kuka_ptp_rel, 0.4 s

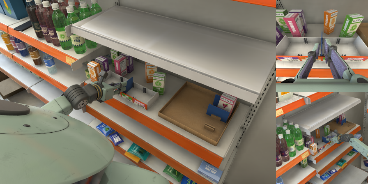R joints -95 93 77 131 99 34 -22, 735 80 831, 83 -38 -41, -42 -91 0, 14. Torso joints 431. Base. Camera 70 -172 1417, 72 19 -67, 22 -97 -4

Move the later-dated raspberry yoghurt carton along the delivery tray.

PTP_REL {A1 -1.05, A2 -2.67, A3 -4.64, A4 0.08, A5 -16.17, A6 2.43, A7 16.45}
GRIP(48.0)
